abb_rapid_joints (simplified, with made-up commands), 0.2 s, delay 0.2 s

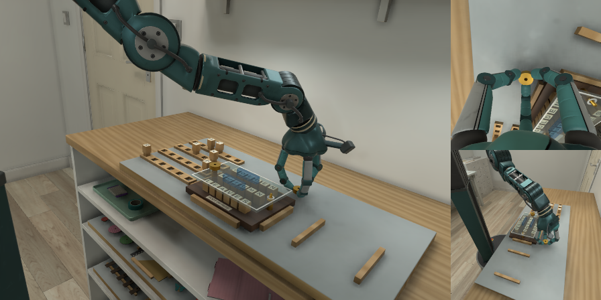R joints 71 40 40 20 -41 148, 293 -533 48, 1 -4 -100, -64 76 -4, 21, tips 0 -19 152, 17 10 152, -17 10 152. Torso joints 813. Base. Camera -396 -437 402, 92 11 -37, 14 -99 6
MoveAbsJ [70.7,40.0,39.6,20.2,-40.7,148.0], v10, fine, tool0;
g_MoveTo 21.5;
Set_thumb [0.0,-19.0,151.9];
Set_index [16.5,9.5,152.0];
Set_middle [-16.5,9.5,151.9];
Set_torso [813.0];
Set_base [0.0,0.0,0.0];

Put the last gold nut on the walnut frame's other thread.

MoveAbsJ [72.9,39.6,45.3,29.2,-52.0,131.9], v200, fine, tool0;
g_MoveTo 6.5;
Set_thumb [0.0,-11.6,149.0];
Set_index [6.4,4.0,147.4];
Set_middle [-6.3,4.0,147.2];
